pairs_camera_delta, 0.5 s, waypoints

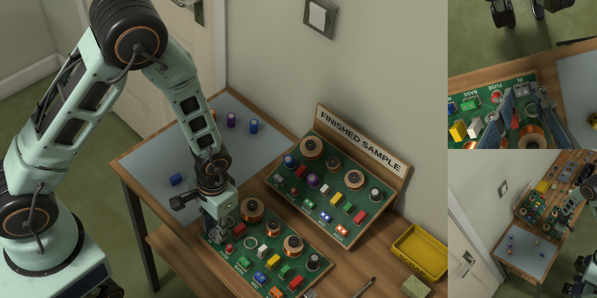R -21 185 1248, 1 63 78, -67 -57 47, 31. Base. Camera 1131, -1 -63 -77

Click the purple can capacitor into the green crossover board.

position x=+4 y=-48 z=+7 rotation rx=-0.3 ry=+0.1 rz=+0.0 grip=+8 | base forward=+0 left=+0 turn_left=+0.0
